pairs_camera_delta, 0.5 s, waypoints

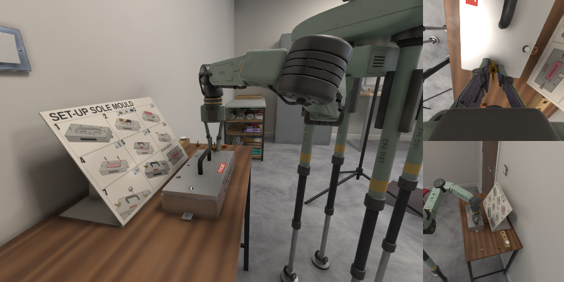R 11 15 697, 3 96 29, -100 2 6, 15. Base. Camera 1109, -4 -96 -29

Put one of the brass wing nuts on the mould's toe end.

position x=+0 y=+3 z=+1 rotation rx=+1.0 ry=+18.0 rz=+5.1 grip=-15 | base forward=+0 left=+0 turn_left=+0.0
